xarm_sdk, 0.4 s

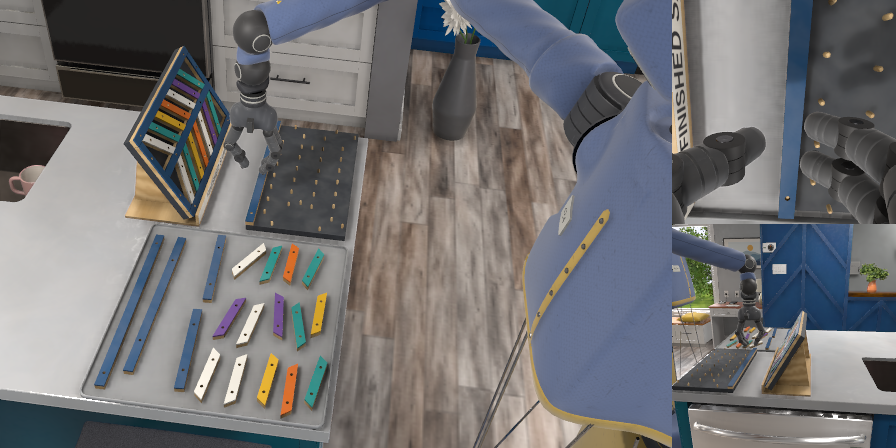R 770 -525 1030, 0 -1 -100, -100 -1 0, 26, tips 0 -25 176, 15 24 179, -15 23 178. Base. Camera 483 885 2149, 4 -74 -67, -99 -11 6
arm.set_servo_cartesian([770.4, -525.3, 1030.3, 179.8, -0.4, -89.7])
arm.set_gripper_position(146)
arm.move_thumb(0.0, -25.0, 176.4)
arm.move_index(15.2, 23.9, 178.6)
arm.move_middle(-15.2, 23.4, 178.1)
base.move(0.0, 0.0, 0.0)

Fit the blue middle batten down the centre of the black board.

arm.set_servo_cartesian([773.4, -423.5, 1031.2, 179.2, -0.4, -90.0])
arm.move_thumb(0.0, -24.4, 176.3)
arm.move_index(15.2, 23.5, 178.5)
arm.move_middle(-15.2, 23.4, 178.3)
base.move(0.0, 0.1, 0.0)
